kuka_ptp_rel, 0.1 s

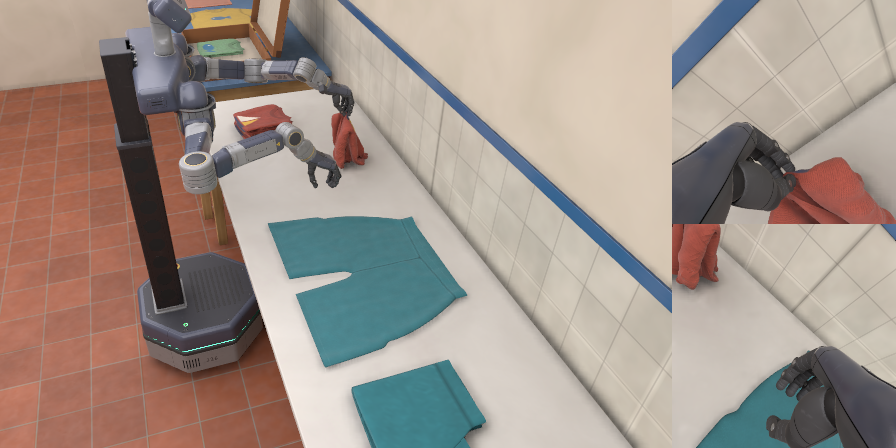R joints 94 90 -87 110 83 -56 12, 437 -383 163, 0 0 -100, 100 10 0, 31, tips 15 24 124, 21 70 125, 4 70 125, -13 70 122, -27 72 110. L joints 4 79 -67 70 30 -81 58, 645 -26 206, 19 0 -98, -98 0 -19, 0, tips 17 -44 123, 21 -58 126, 3 -54 125, -12 -49 122, -28 -51 109. Torso joints 542. Base. Camera -56 -1881 1226, 27 74 -62, 94 -33 1

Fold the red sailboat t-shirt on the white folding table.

R: GRIP(31.6)
L: PTP_REL {A1 0.65, A2 -1.20, A3 -0.73, A4 2.45, A5 -1.48, A6 -0.55, A7 1.46}
L: GRIP(0.2)
